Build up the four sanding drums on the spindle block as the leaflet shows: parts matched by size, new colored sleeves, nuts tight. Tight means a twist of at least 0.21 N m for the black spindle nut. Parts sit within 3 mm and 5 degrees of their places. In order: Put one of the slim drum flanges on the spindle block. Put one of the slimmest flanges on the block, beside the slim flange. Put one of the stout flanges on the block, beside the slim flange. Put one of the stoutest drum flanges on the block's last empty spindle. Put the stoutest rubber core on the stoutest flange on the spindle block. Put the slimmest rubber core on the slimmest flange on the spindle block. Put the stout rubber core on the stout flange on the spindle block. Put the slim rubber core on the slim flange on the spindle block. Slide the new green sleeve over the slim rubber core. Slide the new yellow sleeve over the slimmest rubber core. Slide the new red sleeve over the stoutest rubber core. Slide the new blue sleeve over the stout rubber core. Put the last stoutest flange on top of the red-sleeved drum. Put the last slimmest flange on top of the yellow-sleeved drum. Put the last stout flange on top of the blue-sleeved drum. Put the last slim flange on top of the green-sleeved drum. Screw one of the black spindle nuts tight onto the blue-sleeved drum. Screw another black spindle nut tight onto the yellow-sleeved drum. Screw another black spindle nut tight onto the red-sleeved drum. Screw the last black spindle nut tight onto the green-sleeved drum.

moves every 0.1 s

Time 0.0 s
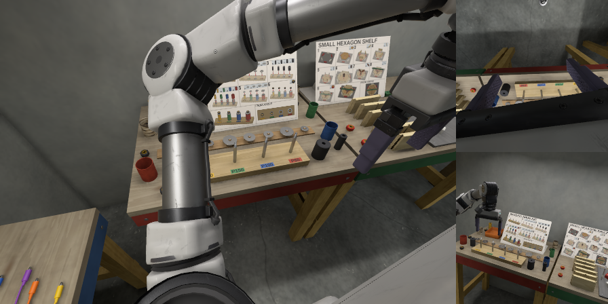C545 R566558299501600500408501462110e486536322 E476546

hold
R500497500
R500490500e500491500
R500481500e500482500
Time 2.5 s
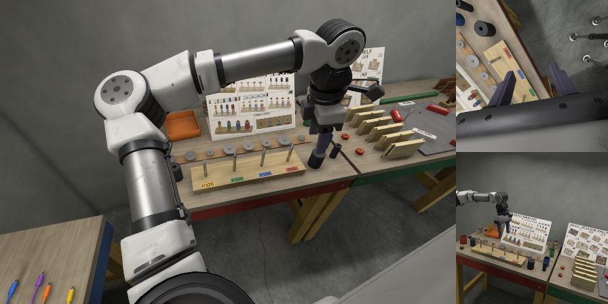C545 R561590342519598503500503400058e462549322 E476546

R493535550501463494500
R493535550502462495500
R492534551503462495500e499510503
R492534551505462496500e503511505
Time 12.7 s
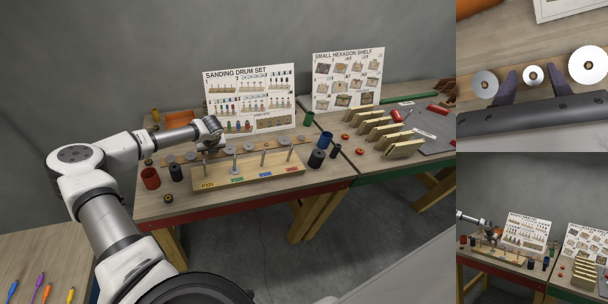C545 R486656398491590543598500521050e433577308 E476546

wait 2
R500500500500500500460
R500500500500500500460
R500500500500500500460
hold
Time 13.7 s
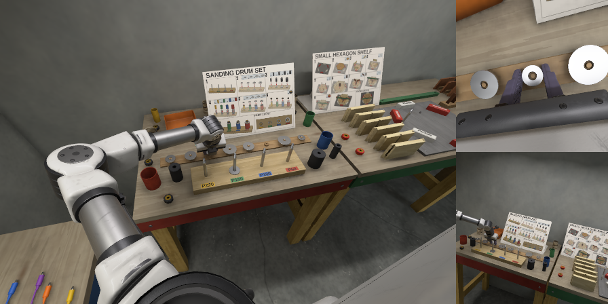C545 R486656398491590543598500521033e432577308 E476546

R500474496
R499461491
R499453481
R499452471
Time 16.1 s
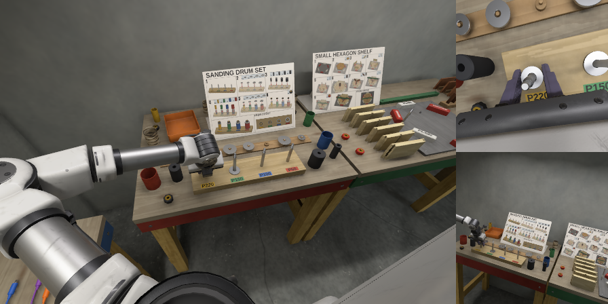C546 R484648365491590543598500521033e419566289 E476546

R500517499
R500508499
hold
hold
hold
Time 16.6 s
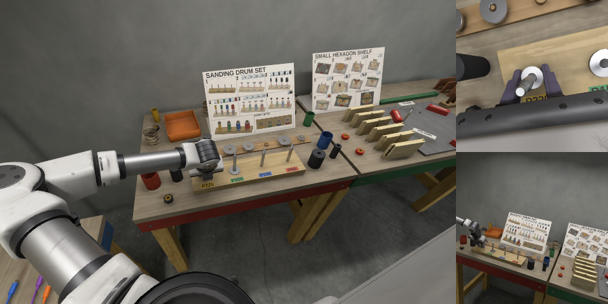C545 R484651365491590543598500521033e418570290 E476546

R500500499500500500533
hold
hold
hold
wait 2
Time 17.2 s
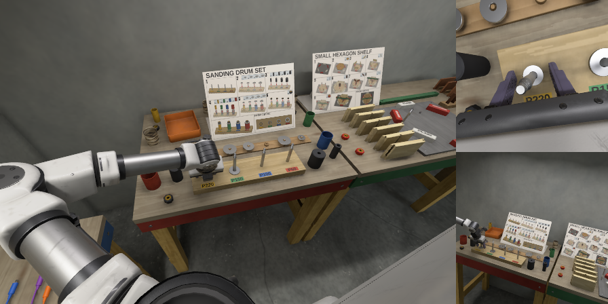C545 R484651365491590543598500521062e418570290 E476546

R500500501
hold
R500495501
R500487500
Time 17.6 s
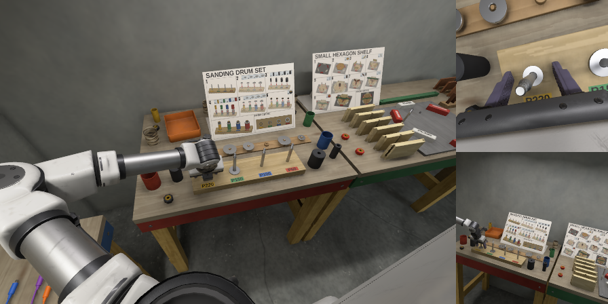C545 R484650365491590543598500521066e418569290 E476546

R500473500
R501459500e502472493
R506450505
R514449513
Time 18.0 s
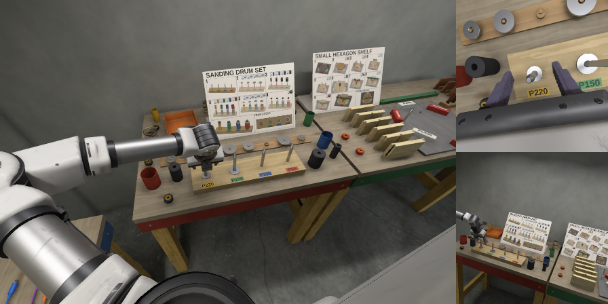C545 R485635365491590544598500521066e419560288 E476546

R524458524
R534474534
R540490540
R542502542
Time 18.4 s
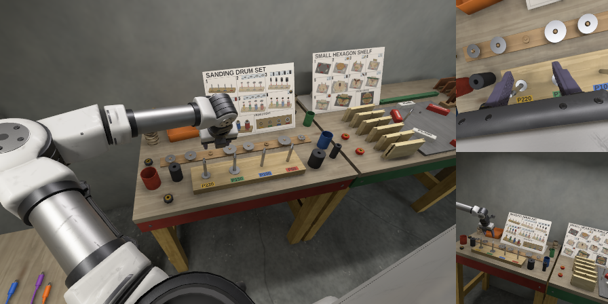C545 R495624375491590543598500521066e429555300 E476546

R542507542
R542509542
R542510542
R542512542
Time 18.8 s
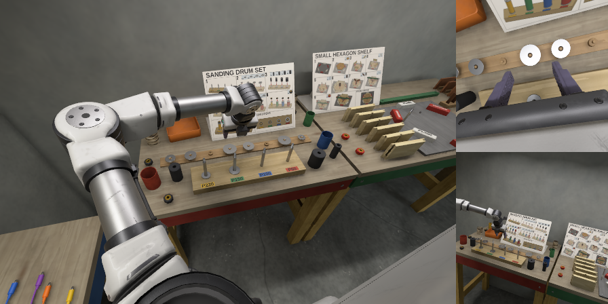C545 R512626391490590543598501521066e446560316 E476546

R538519538
R531530531
R520535521501500499500
R510531511
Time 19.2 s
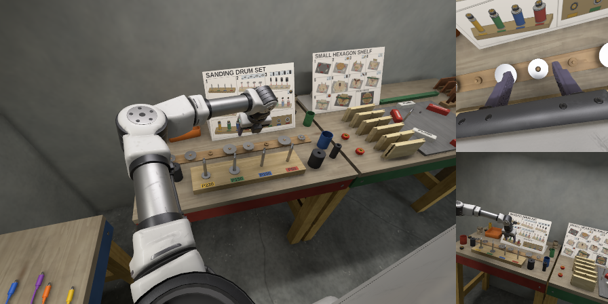C545 R528637406490590543598501521066e462568326 E476546

R502520504
R500510500
R500503500
hold
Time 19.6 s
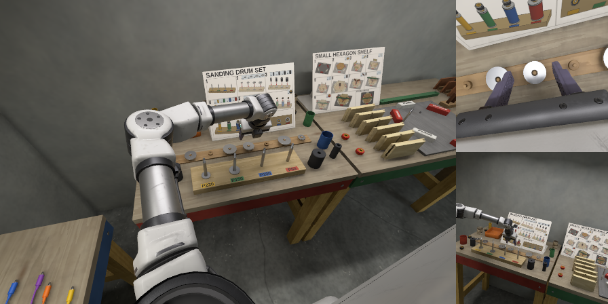C545 R528642406491590543598500521066e463571327 E476546

hold
R500507500
R500514500
R500524500
R499528500
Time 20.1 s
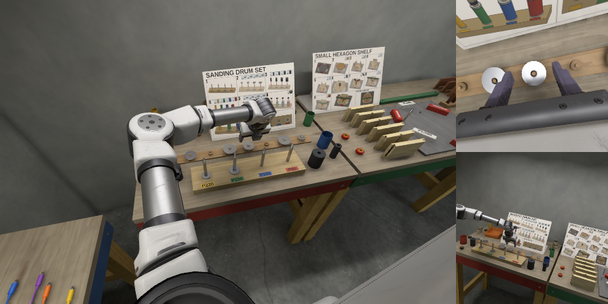C545 R528646407491590543598500521066e463574327 E476546

R499526499
R500518500
R500509500
hold
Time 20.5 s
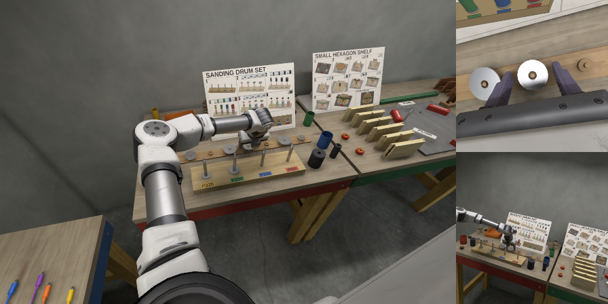C545 R528655406491590543598500521066e464578328 E476546

R500500500
hold
hold
R500500500500500500460
R500500500500500500460
R500500500500500500460
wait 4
R500500500500500500460
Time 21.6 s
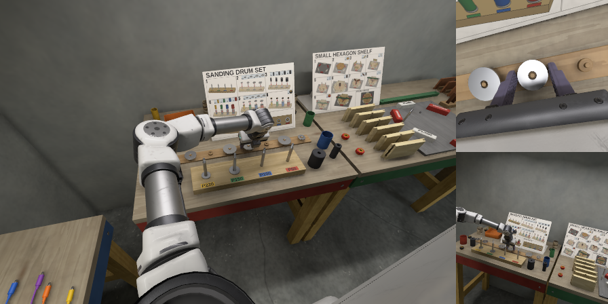C545 R528655406491590543598500521050e464578328 E476546

R500500500500500500490
R500500500500500500490
R500496500500500500490
R500490499
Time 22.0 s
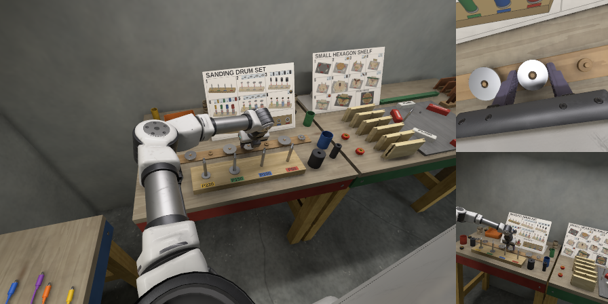C545 R528654406491590543598500521049e464578328 E476546

R501479497
R502467494
R503458489
R506455482
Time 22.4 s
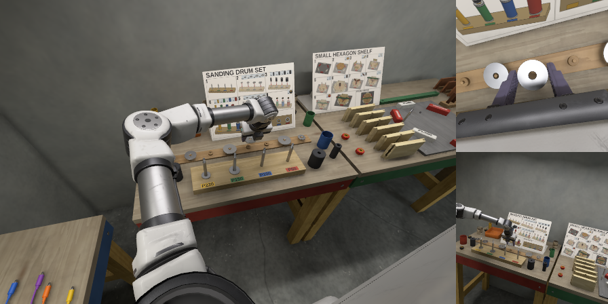C545 R529641403491590544598500521049e462571327 E476546

R509458475
R511461468
R513466462
R513471459499500501500
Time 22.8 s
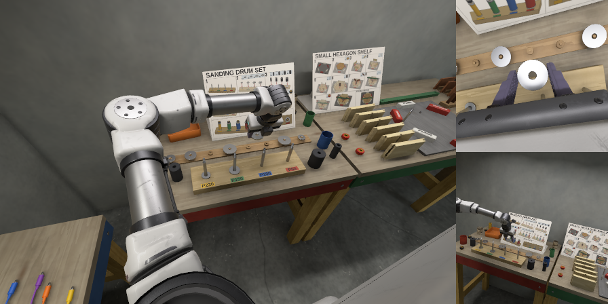C545 R533627392491589544598499521049e459561324 E476546

R513479459
R514488461
R511499469
R506509483
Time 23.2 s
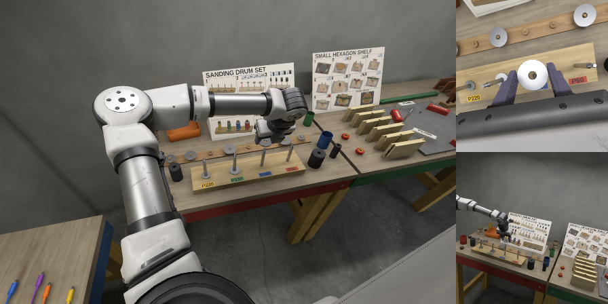C545 R538622376491590543598500521049e458556322 E476546

R502512494500500500500
R501508499
hold
R500500500
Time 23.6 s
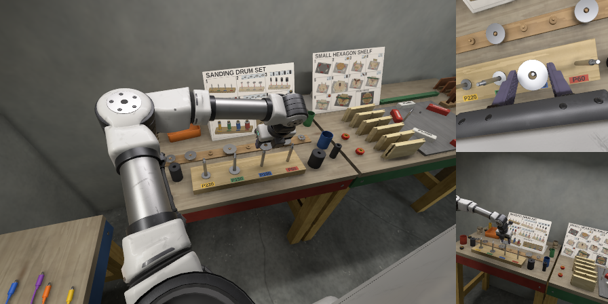C545 R538624375491590543598500521049e458557322 E476546

hold
R499502500
R499507500
R499514500
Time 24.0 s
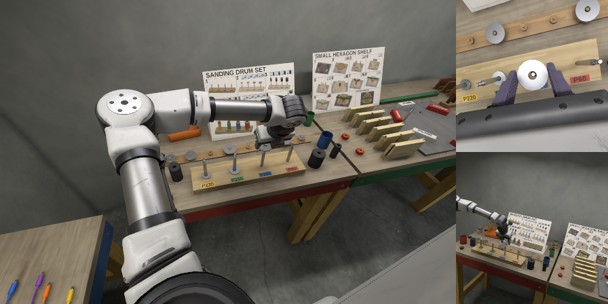C545 R538626375491590543598500521049e458557322 E476546

R499520501
R500524501
R500529500
R500533500e504514505
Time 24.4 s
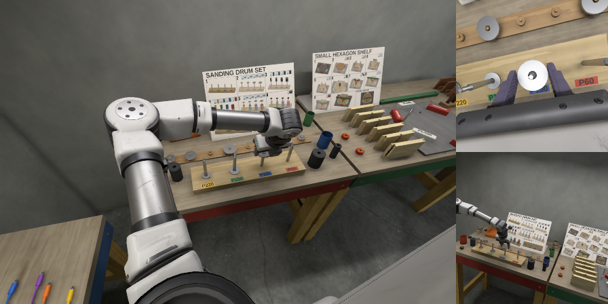C545 R538636376491590543598500521049e458562324 E476546

R500537501
R500536501
R499529500
R499519500
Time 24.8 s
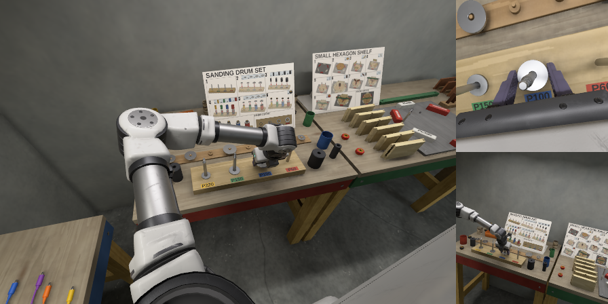C545 R538650375491590543598500521049e460569326 E476546

R500509501
hold
hold
R499500501500500500526
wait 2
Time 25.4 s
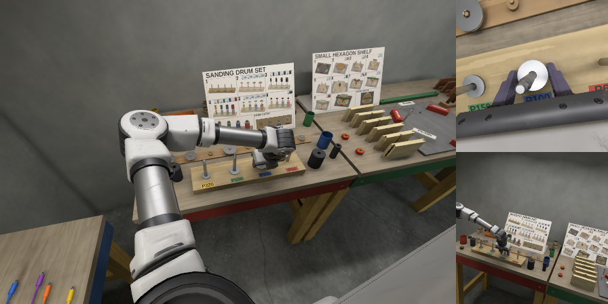C545 R538651375491590543598500521049e460570326 E476546

hold
R500500500
hold
R501499500
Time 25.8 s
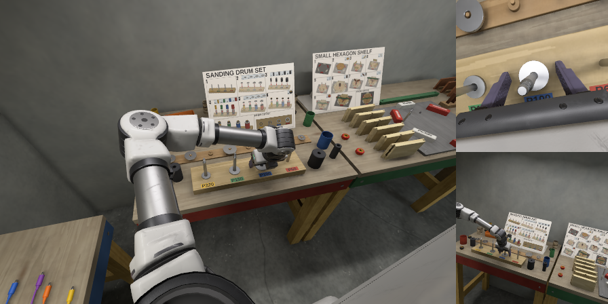C545 R538651376491590543598500521075e460570326 E476546

R501492500
R501483500
R501469501
R504459505
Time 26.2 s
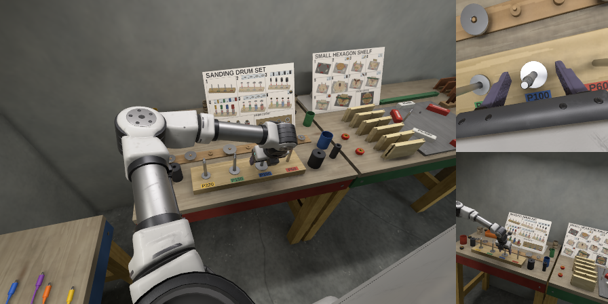C545 R538645376491590543598500521075e459567325 E476546

R512456515
R520462526
R528477536
R532491541
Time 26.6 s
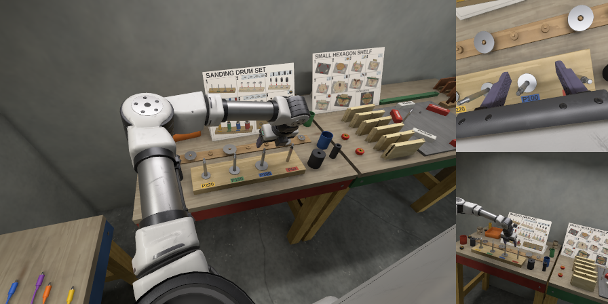C545 R545630385491590543598500521075e467562327 E476546

R534503543
R534508544
R534510545
R534512544501500499500
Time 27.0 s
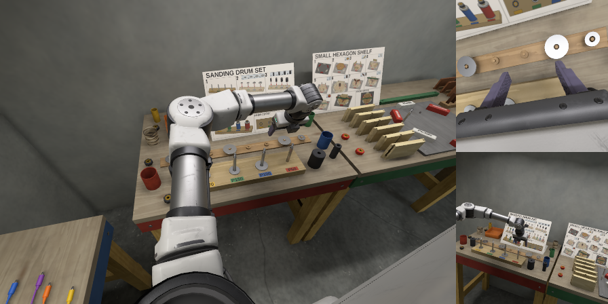C545 R559632402490590542598501521075e486567332 E476546

R531517540
R525522534
R516523522
R507521510
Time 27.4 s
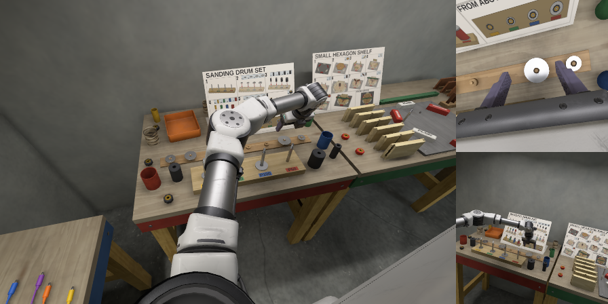C545 R569639415490590542598500521075e505576333 E476546

R501513503
hold
hold
hold
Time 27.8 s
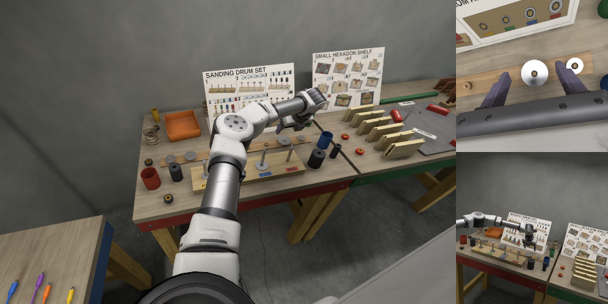C545 R570643415491590543598500521075e506577333 E476546

R500507500
R500514500
R500524499
R500528499
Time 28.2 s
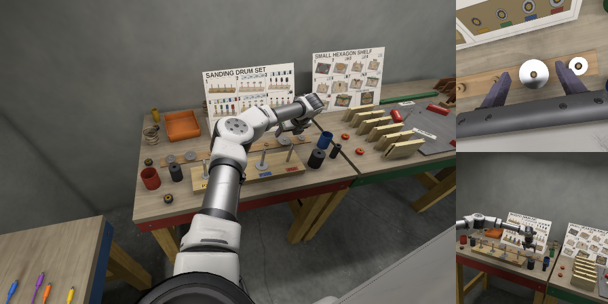C545 R570647415491590543598500521075e506580333 E476546

R499526498
R500518499
R500509500
hold
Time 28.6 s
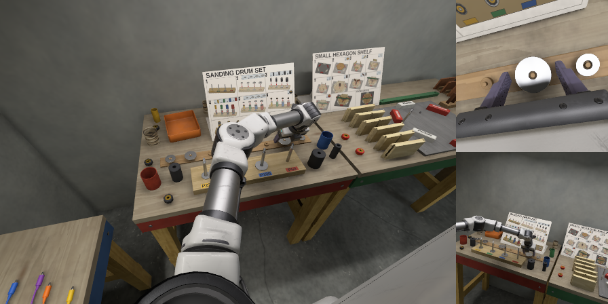C545 R570656415491590543598500521075e506584333 E476546

R500500500
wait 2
R500500500500500500460
R500500500500500500460
R500500500500500500460
hold
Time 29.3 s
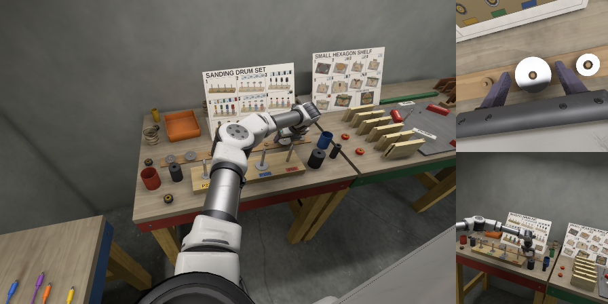C545 R570656415491590543598500521075e506584333 E476546

hold
R500500500500500500460
R500500500500500500490
R500500500500500500490
R500496500500500500490
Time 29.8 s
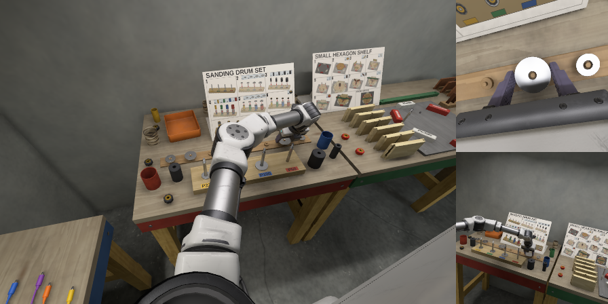C545 R570656415491590543598500521058e506584333 E476546

R500489500
R500477497
R499466494
R498458487
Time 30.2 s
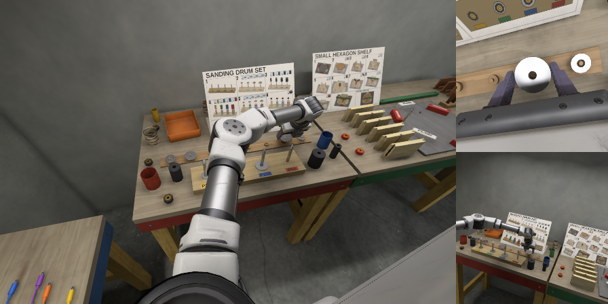C545 R570648414491589544598500521058e504579333 E476546

R497455480
R497457471
R496461464
R495467458
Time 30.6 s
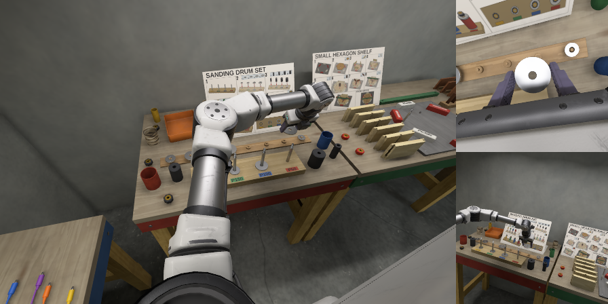C545 R568631403491589544598499521058e495568333 E476546

R495472454499500501500
R494480454
R495488456
R496499466
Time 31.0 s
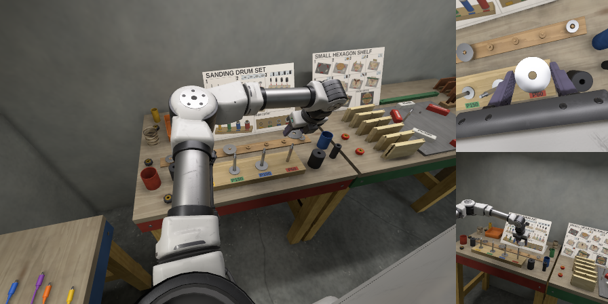C545 R566622388491589544598500521058e485560331 E476546

R498509481
R499513493
hold
hold
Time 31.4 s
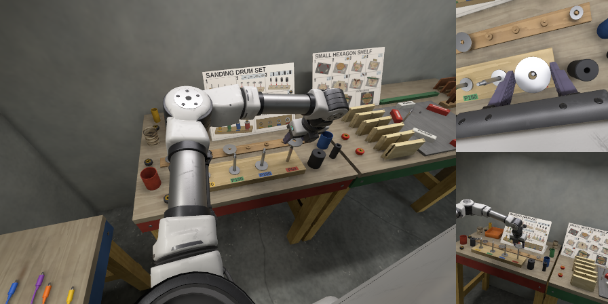C545 R565625381491590543598500521058e484560330 E476546

hold
hold
R500508500
R500515501
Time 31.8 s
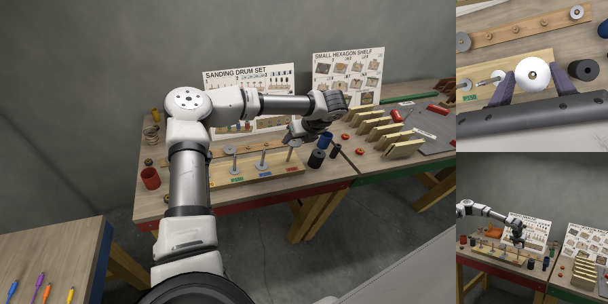C545 R565627381491590543598500521058e484561331 E476546

R500522500
R500524500
R500528500
R500532500
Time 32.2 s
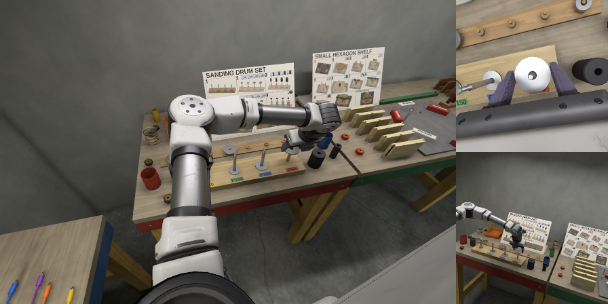C545 R565637381491590543598500521058e484566332 E476546

R500536500
R500537500
R500529500
R500519500
